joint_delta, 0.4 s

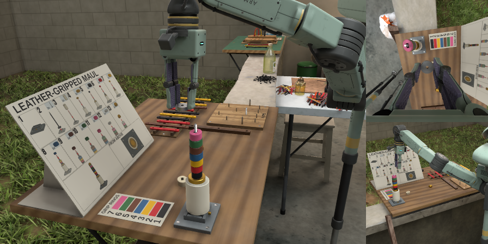R joints -63 122 82 59 71 109 -65, 737 294 261, 5 10 -99, 90 -45 0, 29. Torso joints 607. Base. Camera 735 983 492, 0 -92 -38, -100 1 -4

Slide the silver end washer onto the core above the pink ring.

R471497517455518503518494 B500500500
